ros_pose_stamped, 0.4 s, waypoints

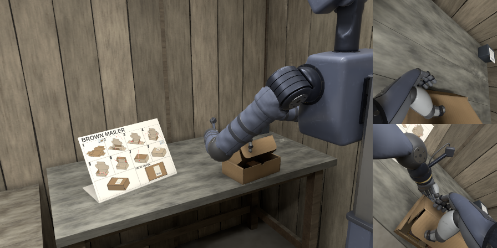R 504 30 958, 0 0 -100, 100 10 0, 62, tips 14 7 125, 21 84 125, 4 84 126, -13 85 122, -27 87 109. L 608 12 901, -15 -91 -39, -75 -15 64, 60, tips 15 -9 125, 21 -85 125, 4 -84 125, -13 -84 122, -27 -87 109. Base. Camera -601 947 1522, 83 -46 -30, -50 -87 -4
right_pose: {position: {x: 0.5038, y: 0.0302, z: 0.9582}, orientation: {x: 0.671, y: 0.742, z: -0.001, w: 0.001}}
right_gripper: {position: 0.0618}
right_thumb: {thumb_x: 0.0139, thumb_y: 0.0074, thumb_z: 0.1249}
right_index: {index_x: 0.0212, index_y: 0.0842, index_z: 0.1254}
right_middle: {middle_x: 0.0040, middle_y: 0.0842, middle_z: 0.1257}
right_ring: {ring_x: -0.0126, ring_y: 0.0847, ring_z: 0.1217}
right_little: {little_x: -0.0275, little_y: 0.0868, little_z: 0.1088}
left_pose: {position: {x: 0.6082, y: 0.0117, z: 0.9007}, orientation: {x: 0.738, y: -0.386, z: 0.174, w: 0.525}}
left_gripper: {position: 0.0602}
left_thumb: {thumb_x: 0.0145, thumb_y: -0.0091, thumb_z: 0.1245}
left_index: {index_x: 0.0207, index_y: -0.0846, index_z: 0.1254}
left_middle: {middle_x: 0.0041, middle_y: -0.0841, middle_z: 0.1252}
left_ring: {ring_x: -0.0126, ring_y: -0.0844, ring_z: 0.1219}
left_little: {little_x: -0.0274, little_y: -0.0868, little_z: 0.1090}
base: {forward: 0.0000, left: 0.0000, turn_left: 0.000}

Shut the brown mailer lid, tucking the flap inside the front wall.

right_pose: {position: {x: 0.5114, y: 0.0302, z: 0.9517}, orientation: {x: 0.674, y: 0.739, z: -0.006, w: -0.006}}
right_gripper: {position: 0.0473}
right_thumb: {thumb_x: 0.0168, thumb_y: 0.0121, thumb_z: 0.1250}
right_index: {index_x: 0.0212, index_y: 0.0835, index_z: 0.1253}
right_middle: {middle_x: 0.0041, middle_y: 0.0836, middle_z: 0.1256}
right_ring: {ring_x: -0.0126, ring_y: 0.0849, ring_z: 0.1217}
right_little: {little_x: -0.0275, little_y: 0.0862, little_z: 0.1088}
left_pose: {position: {x: 0.6080, y: 0.0109, z: 0.9003}, orientation: {x: 0.738, y: -0.384, z: 0.174, w: 0.526}}
left_thumb: {thumb_x: 0.0146, thumb_y: -0.0092, thumb_z: 0.1246}
left_index: {index_x: 0.0207, index_y: -0.0847, index_z: 0.1254}
left_middle: {middle_x: 0.0041, middle_y: -0.0843, middle_z: 0.1252}
left_ring: {ring_x: -0.0126, ring_y: -0.0845, ring_z: 0.1219}
left_little: {little_x: -0.0276, little_y: -0.0871, little_z: 0.1093}
